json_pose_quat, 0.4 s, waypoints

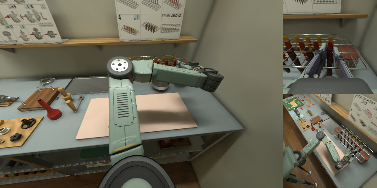R 765 -314 208, 98 4 -17, 4 -100 -1, 19. Base. Head -6 43. Camera 238 -9 476, 73 -8 -68, -11 -99 0
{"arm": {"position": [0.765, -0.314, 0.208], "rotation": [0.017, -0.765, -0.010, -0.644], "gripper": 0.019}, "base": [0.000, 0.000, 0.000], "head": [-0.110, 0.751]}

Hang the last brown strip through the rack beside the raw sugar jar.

{"arm": {"position": [0.767, -0.314, 0.208], "rotation": [0.017, -0.765, -0.010, -0.643], "gripper": 0.038}}
